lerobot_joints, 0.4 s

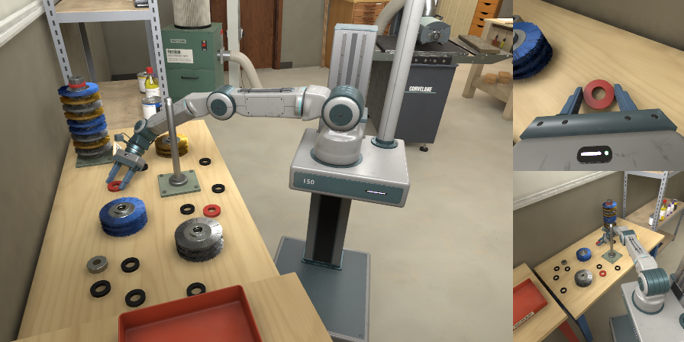R joints 91 89 0 32 59 60 73, 208 -748 17, 74 -22 -64, -28 -96 0, 59. Torso joints 508. Base. Camera 1102 27 730, -82 -23 -52, -28 96 1
{"j1.pos": 91.5, "j2.pos": 88.8, "j3.pos": 0.4, "j4.pos": 32.3, "j5.pos": 58.8, "j6.pos": 60.0, "j7.pos": 72.8, "grip.pos": 54, "t1.pos": 507.6, "forward.pos": 0.0, "left.pos": 0.0, "turn_left.pos": 0.0}

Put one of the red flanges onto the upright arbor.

{"j1.pos": 91.7, "j2.pos": 86.9, "j3.pos": 0.6, "j4.pos": 35.0, "j5.pos": 58.9, "j6.pos": 59.6, "j7.pos": 72.0, "grip.pos": 39, "t1.pos": 507.7, "forward.pos": 0.1, "left.pos": 0.0, "turn_left.pos": 0.0}
